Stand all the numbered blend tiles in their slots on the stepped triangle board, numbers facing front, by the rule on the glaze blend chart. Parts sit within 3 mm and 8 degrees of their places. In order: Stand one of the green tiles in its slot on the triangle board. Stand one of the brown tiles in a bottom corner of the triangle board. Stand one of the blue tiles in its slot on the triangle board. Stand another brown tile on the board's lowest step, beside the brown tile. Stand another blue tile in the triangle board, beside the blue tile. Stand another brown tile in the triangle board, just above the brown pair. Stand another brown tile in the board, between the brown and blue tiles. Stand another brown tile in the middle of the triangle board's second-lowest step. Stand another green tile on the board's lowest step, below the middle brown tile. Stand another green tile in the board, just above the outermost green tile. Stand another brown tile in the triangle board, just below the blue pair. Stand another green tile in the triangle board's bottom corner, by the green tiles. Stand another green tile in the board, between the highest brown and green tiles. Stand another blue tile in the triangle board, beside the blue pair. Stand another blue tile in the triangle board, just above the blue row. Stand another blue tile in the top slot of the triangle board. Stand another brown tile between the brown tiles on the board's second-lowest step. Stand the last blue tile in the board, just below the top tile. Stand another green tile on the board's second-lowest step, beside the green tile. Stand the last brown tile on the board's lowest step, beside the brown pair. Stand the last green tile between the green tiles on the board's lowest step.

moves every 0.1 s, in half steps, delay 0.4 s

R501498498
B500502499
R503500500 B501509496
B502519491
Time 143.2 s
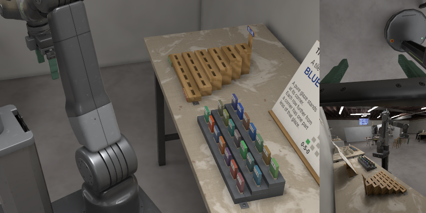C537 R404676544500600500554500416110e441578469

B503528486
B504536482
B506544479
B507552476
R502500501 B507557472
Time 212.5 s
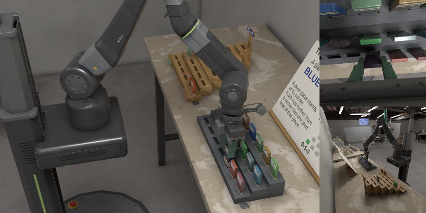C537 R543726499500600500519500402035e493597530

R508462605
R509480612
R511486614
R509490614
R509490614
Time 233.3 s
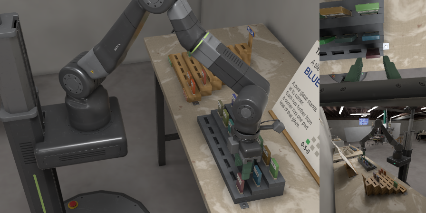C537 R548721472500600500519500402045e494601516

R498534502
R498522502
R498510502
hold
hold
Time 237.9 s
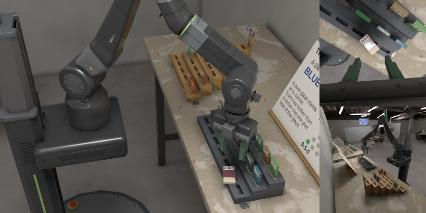C537 R542714482500600500579500439051e486593524

R498530502498464498500
R498524502498468498500
R498516502500472500500
R498514502500480500500
R498512502500488500500
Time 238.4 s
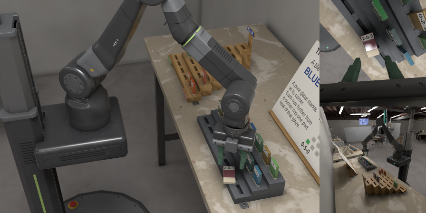C537 R542723481500600500596500471051e491598520

R498506502
hold
hold
R496510501
R496522501
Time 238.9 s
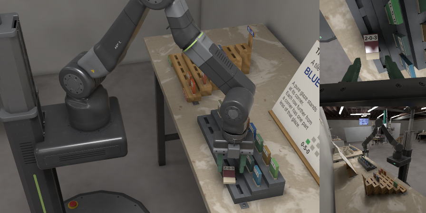C537 R542728481500600500599500490051e494600519

R496530499
R498532500
R498530502
R497526504
R497514504
hold
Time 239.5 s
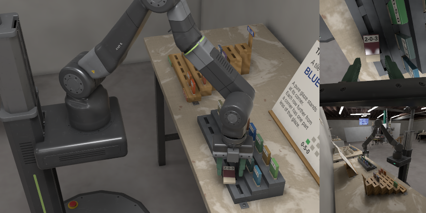C537 R542732480500600500599500490051e496602518

R498498500
R498498500500500500460
R498498502500500500460
R498498502500500498460
hold
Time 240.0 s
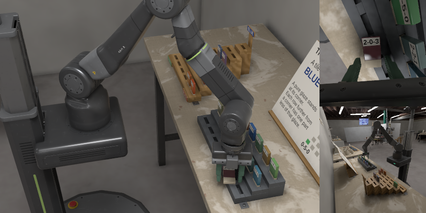C537 R542738480500600500599500490051e499605517

R498498502500502500460
hold
R500490502
R498476500498502500500
R498450500498506500500
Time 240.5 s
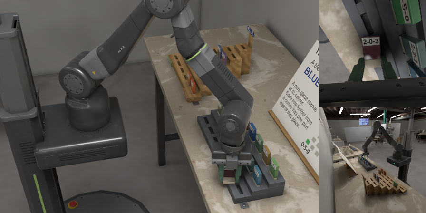C537 R541738480501600501599500490035e499605517

R498424502500510500500
R499408506500516500500
R497404514500520500500
R497418536500524500500
R497444567502526500500
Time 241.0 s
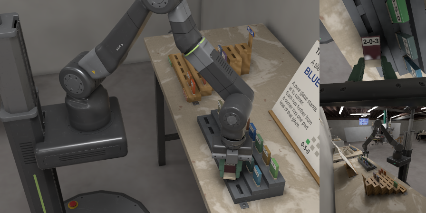C537 R542731480500600500599500486035e496602518

R499470591502528500500
R498488604500528500500
R498498607500528500500
R497500609500528500500
R498498607502528500500
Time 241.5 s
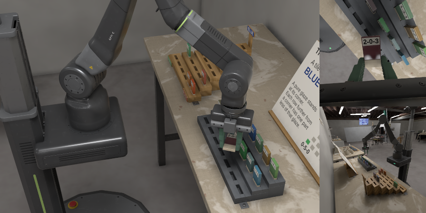C537 R541712488500600500595500468035e484591527

R498498607502528500500
R500498608500528498500
R497498609500528498500
R497498609502528500500
R498498607502528500500
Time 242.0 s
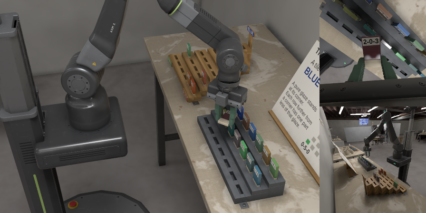C537 R541710519500600500582500442035e480587541

R500498608502528500500
R500498608502528500500
R500500608502528500500
R498500607500528500500
R498504604500528498500
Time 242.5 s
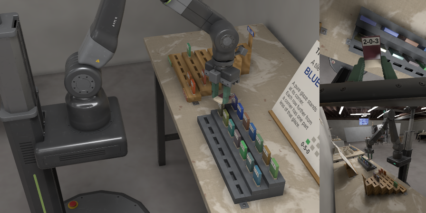C537 R541710548500600499564499423035e477585553

R499514600502528498500
R499538579502528500500
R499568547502526500500
R500588520502522500500
R499592506502518498500
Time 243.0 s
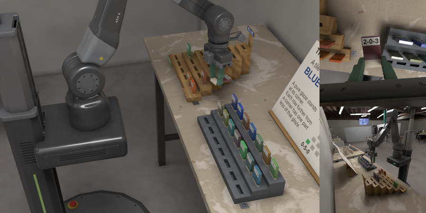C537 R541711577501600499542499409035e476587566

R498578500500512498500
R496556497500508500500
R496538497500504500500
R498530498
R498526500
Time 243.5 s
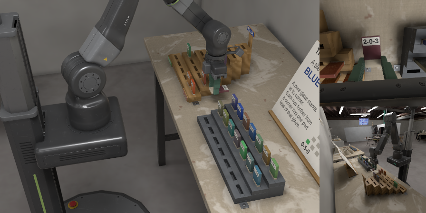C537 R541731586500600500522500402035e487596577

R498524500
R500518500
R500510498
R498506498
hold
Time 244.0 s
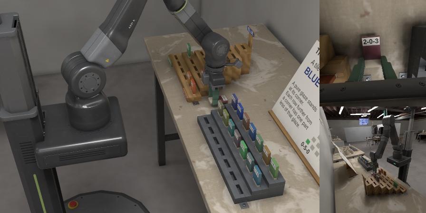C537 R541741586500600500519500402035e494602580

hold
hold
hold
hold
hold
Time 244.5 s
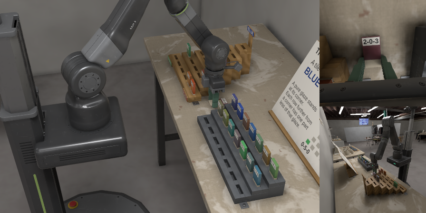C537 R541744586500600500519500402035e496604581

R500498498
hold
R498498498
hold
hold
R498500498500500500513
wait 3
R498494500
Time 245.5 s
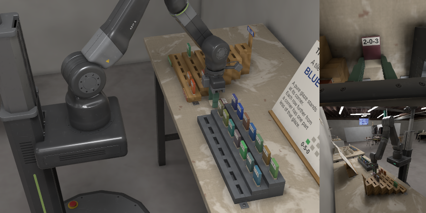C537 R541744586500600500520500402035e496604581

R498488500
R498484500
R498482500
R500480500499500506500
R504478501497500516500
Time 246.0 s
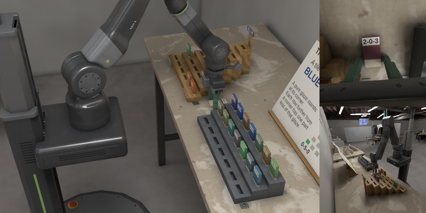C537 R541744586500600500519500402048e496604581

R506478499495500524500
R504478499494500531500
R510480502494500533504
R522488504493500535500
R531492506493500535500
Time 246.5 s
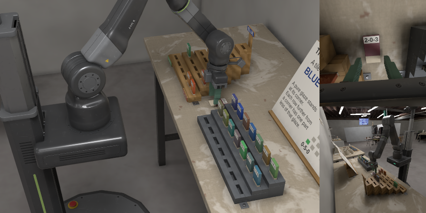C537 R542738586492600498520500402048e495603580

R536494505493500535500
R534494504494500533500
R531496506494500533500
R529496506494500533500
R529496506494500533500
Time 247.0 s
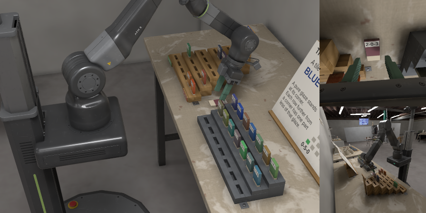C537 R548735587462592492520500402052e505612581

R524498503495500527500
R514504501496500520500
R508506500498500512500
R506508501
R504506501
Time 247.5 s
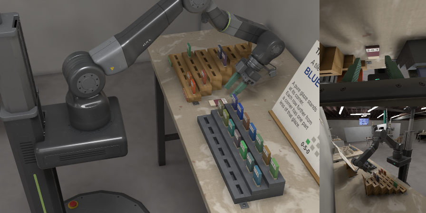C537 R557733589436576487520500402052e518632584

R502502500
hold
hold
hold
R491508496500502500500
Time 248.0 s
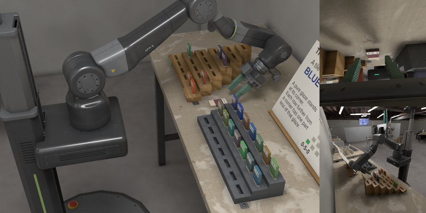C537 R559735589431571486520500402052e523642584

R483516495
R477522493500502500500
R474522495
R476522495
R478518496
R487510495
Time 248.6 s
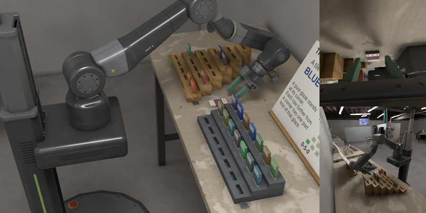C537 R558737589430571486519500402052e523642584

hold
hold
R498498500500500498460
R498498500500500500460
R498498500500500500460
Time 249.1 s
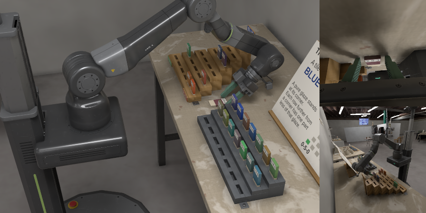C537 R552742588430571487519500402052e523641585

hold
R498498500500500500464
hold
hold
R500496498
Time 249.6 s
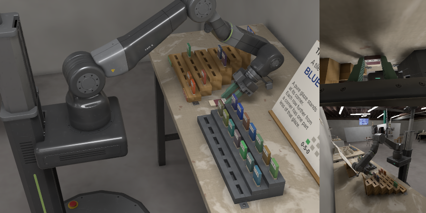C537 R552742588431571487519500402035e522641585

R500492498
R498488498
R498488500
R498488500
R498490500
R498488498
R498486498
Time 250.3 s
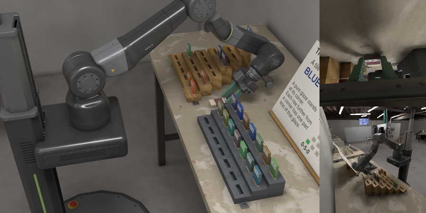C537 R552742588430571487519500402035e522640584

R498482500
R498478500500500498500
R500476498499500496500
R500476498497498493500
R500478498496496489500
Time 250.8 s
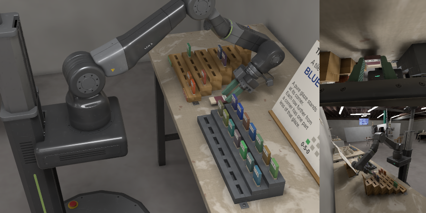C537 R552738588431571487519500402035e521638584

R500476498495496485500
R503476496492496480500
R503476496492494478500
R505476497491494474500
R505474497489494471500
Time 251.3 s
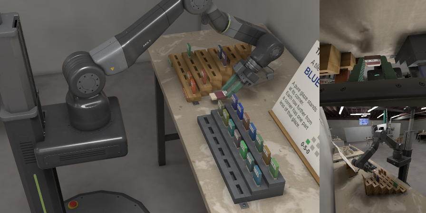C537 R553733588434574484520497402035e518633584

R505474497490494469500
R507474497490492468500
R507472495492492468500
R505472497492494470500
R504474499494494470500
